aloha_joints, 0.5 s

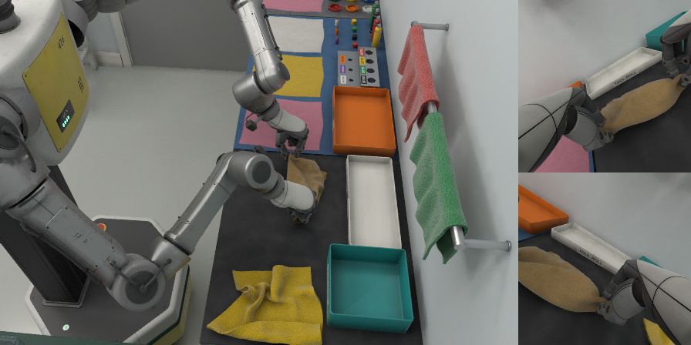R joints 33 20 -45 102 8 -83 62, 651 -64 39, 2 9 -100, 100 -5 1, 0, tips 17 42 133, 18 57 134, 7 48 68, -11 47 60. L joints 76 50 -91 101 -139 55 -88, 628 122 48, 2 -11 -99, -100 -2 -2, 0, tips 17 -40 135, 18 -55 135, 7 -49 68, -11 -46 60. Torso joints 703. Base. Camera 608 -766 1036, -5 64 -77, 100 7 0
[1.322, 0.867, -1.591, 1.768, -2.428, 0.961, -1.532, 0.00, 0.017, -0.040, 0.135, 0.018, -0.055, 0.135, 0.007, -0.049, 0.068, -0.011, -0.046, 0.060, 0.579, 0.351, -0.793, 1.775, 0.144, -1.457, 1.078, 0.00, 0.017, 0.042, 0.133, 0.018, 0.057, 0.134, 0.007, 0.048, 0.068, -0.011, 0.047, 0.060, 0.703, 0.000, 0.000, 0.000]

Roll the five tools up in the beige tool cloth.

[1.284, 0.853, -1.595, 1.782, -2.485, 0.973, -1.495, 0.00, 0.020, -0.070, 0.122, 0.023, -0.028, 0.121, 0.007, -0.048, 0.068, -0.011, -0.047, 0.060, 0.554, 0.347, -0.807, 1.757, 0.119, -1.423, 1.084, 0.00, 0.020, 0.067, 0.122, 0.022, 0.035, 0.123, 0.007, 0.048, 0.068, -0.011, 0.046, 0.061, 0.703, 0.000, 0.000, 0.000]
